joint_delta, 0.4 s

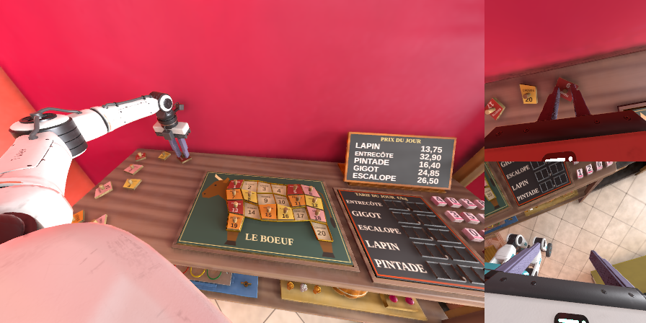R joints -5 115 31 109 -57 103 -149, 335 -382 269, 0 0 -100, 0 -100 0, 128. L joints 83 75 -87 63 87 -77 14, 478 637 27, 15 8 -99, 43 -90 0, 28. Torso joints 266. Base. Head 36 38. Camera 140 51 467, 64 46 -62, 59 -81 0

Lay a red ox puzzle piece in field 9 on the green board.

L500500500500500500500472 B500500500 E499500
